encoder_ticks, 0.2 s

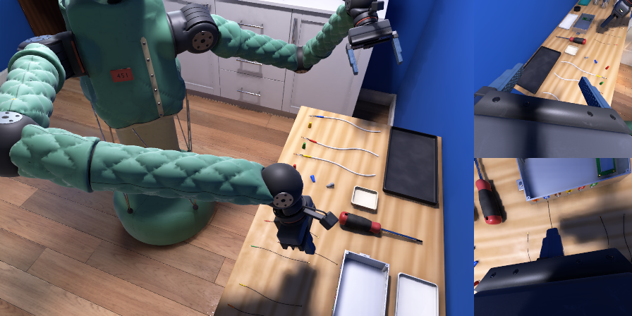R joints 105 8 -107 78 -84 56 27, 889 226 58, 29 29 -91, 70 -71 0, 0. L joints -11 59 56 126 -97 80 -18, 543 638 228, 84 -21 -50, -38 -89 -26, 110. Torso joints 461. Camera 1165 -62 758, -63 26 -73, 40 92 -1
3240,2135,835,2941,1097,2690,2351,0,1919,2714,2683,3486,950,2962,1846,110,461

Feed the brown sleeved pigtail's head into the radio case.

3240,2135,835,2941,1097,2690,2351,0,1919,2714,2683,3486,950,2962,1845,110,461
